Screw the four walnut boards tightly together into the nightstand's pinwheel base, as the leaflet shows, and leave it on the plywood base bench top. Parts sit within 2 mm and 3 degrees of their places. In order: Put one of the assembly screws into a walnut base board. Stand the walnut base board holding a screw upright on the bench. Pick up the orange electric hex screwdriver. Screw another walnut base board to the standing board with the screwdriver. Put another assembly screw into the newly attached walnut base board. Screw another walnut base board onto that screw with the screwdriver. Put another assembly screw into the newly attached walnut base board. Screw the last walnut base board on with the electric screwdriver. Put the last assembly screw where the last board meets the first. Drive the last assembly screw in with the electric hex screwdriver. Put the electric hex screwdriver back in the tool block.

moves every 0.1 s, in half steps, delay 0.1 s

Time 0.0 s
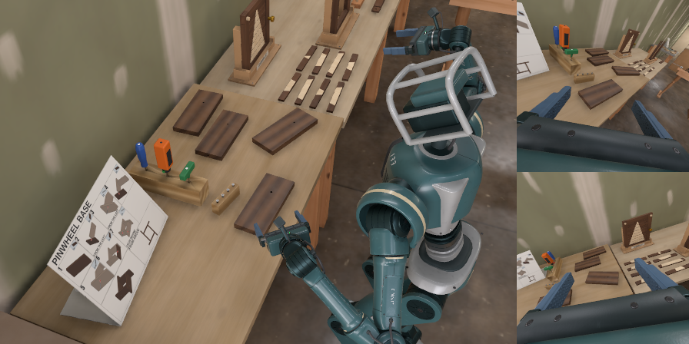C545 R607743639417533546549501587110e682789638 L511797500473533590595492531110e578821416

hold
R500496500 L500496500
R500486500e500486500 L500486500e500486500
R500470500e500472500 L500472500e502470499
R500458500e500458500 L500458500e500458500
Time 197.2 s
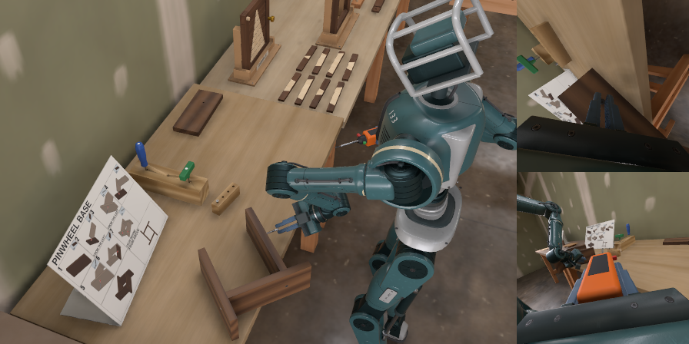C545 R596813604407501464464500593042e696785573 L511844529414551498535556425009e516761502

L491500497
L491500497
L492500496
L494500495
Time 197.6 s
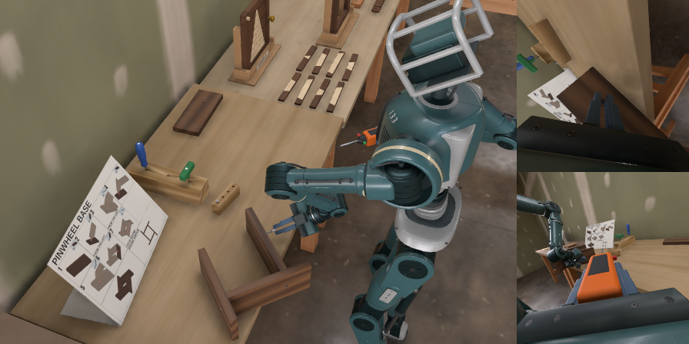C545 R596813604407501464464500593042e696785573 L509844528414551498535556425009e515760501

L494500495e496500489
hold
hold
L500500500
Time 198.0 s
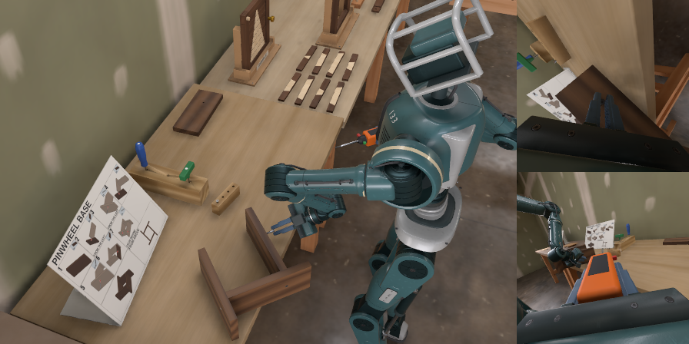C545 R596813604407501464464500593042e696785573 L508844527414551498535556425009e515760500

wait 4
L497500499
L497502499
L495502497
L492500496
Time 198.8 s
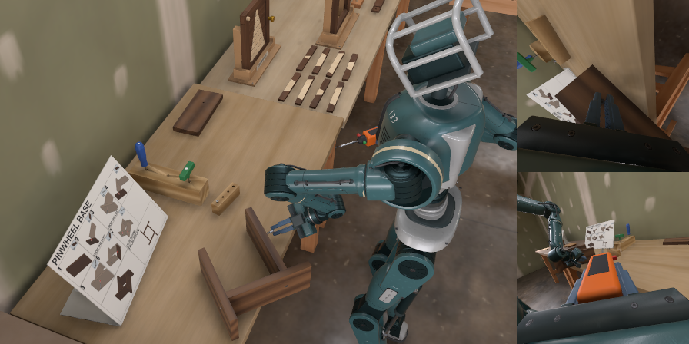C545 R596813604407501464464500593042e696785573 L508844527414551498535556425009e515760500

L490500495e495498485
L490500495
L490500495
L491500497
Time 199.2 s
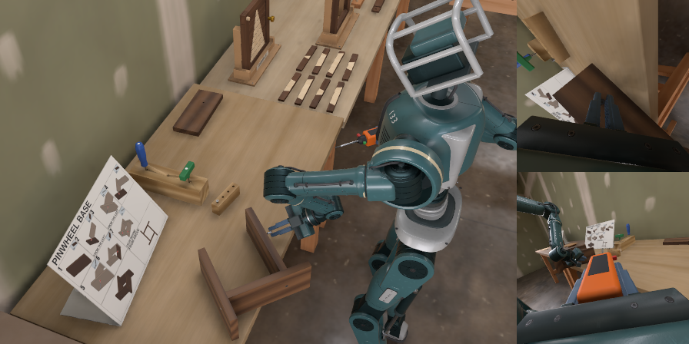C545 R596813604407500464464500593042e696785573 L506844526414551498535556425009e514760498

L495500497
hold
hold
hold
L500500500500500500540
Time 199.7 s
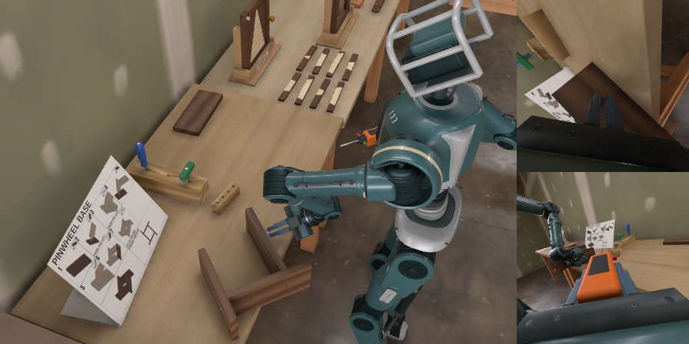C545 R596813604407501464464500593042e696785573 L505844526414551498535556425009e514760497

L500500500500500500540
L500500500500500500540
L500500500500500500540
L500500500500500500540
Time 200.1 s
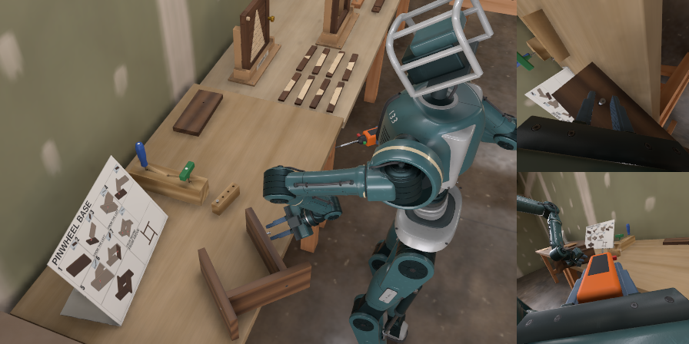C545 R596813604407501464464500593042e696785573 L505844526414551498535556425033e514760497

L500500500500500500540
L500500500500500500540
L500500500500500500540
L500500500500500500540
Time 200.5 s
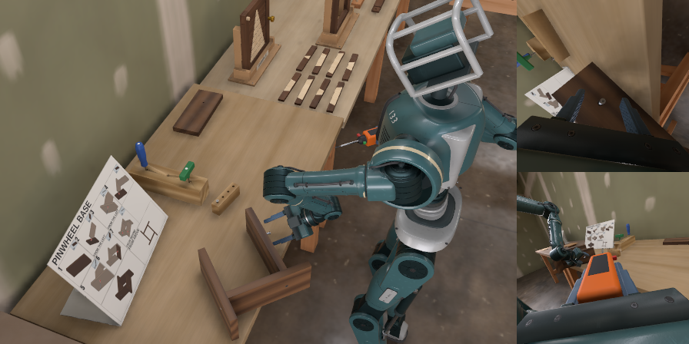C545 R596813604407501464464500593042e696785573 L505844526414551498535556425069e514760497

L500500500500500500532
hold
hold
hold
